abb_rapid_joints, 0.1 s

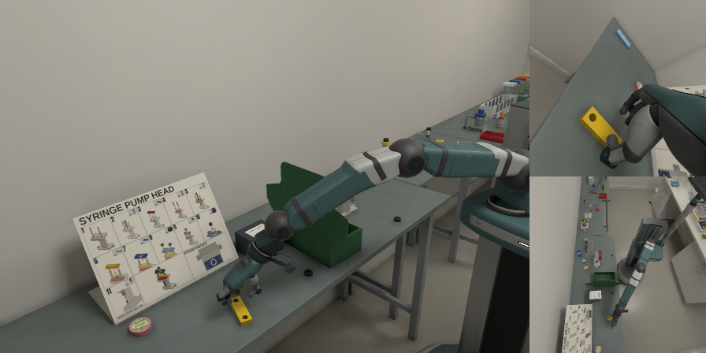R joints 19 71 48 22 -17, 795 -246 44, -2 -18 -98, 100 -10 0, 27, tips 16 18 107, 16 76 107, 6 44 74. Torso joints 638. Base. Camera 1136 545 763, -44 -81 -39, -87 50 -4
MoveAbsJ [18.9,71.2,48.4,22.3,-16.7], vmax, fine, tool0;
g_MoveTo 27.4;
Set_thumb [16.1,17.7,106.6];
Set_index [16.2,76.1,107.3];
Set_middle [5.8,44.1,73.6];
Set_torso [638.3];
Set_base [0.0,0.0,0.0];

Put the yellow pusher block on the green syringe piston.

MoveAbsJ [19.0,72.7,47.5,21.7,-16.7], vmax, fine, tool0;
g_MoveTo 27.0;
Set_thumb [16.0,17.9,106.5];
Set_index [16.3,76.2,107.3];
Set_middle [5.8,44.1,73.7];
Set_base [-0.2,0.0,0.0];
